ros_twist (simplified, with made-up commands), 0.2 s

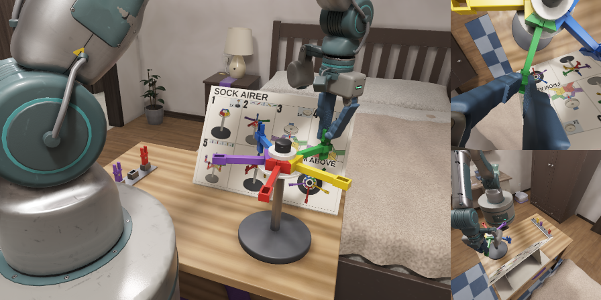R 563 -131 240, 0 2 -100, 29 96 2, 9. Camera -121 -410 543, 69 58 -44, 65 -76 1

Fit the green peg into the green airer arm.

twist: {linear: {x: -0.002, y: 0.005, z: -0.023}, angular: {x: 0.00, y: 0.00, z: 0.00}}
gripper: {position: 0.000}
